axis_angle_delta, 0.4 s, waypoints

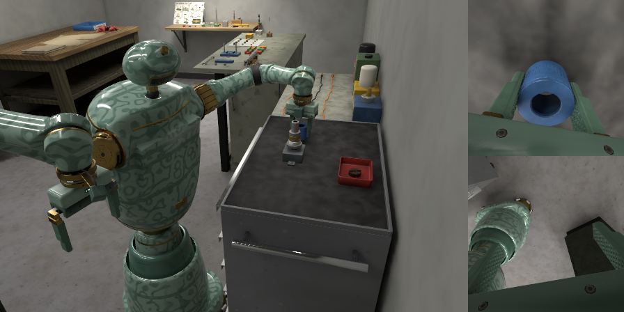R 308 -417 152, -4 -1 -100, 0 -100 1, 110. L 409 428 35, 0 0 -100, 100 8 0, 52. Base. Camera 879 -722 628, -49 72 -49, 84 54 -4

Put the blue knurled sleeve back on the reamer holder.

right position: 0.0 0.0 0.0
left position: 0.8 -3.5 8.9; rotation: 0.00 -0.01 1.00 28.6; gripper: 4.1
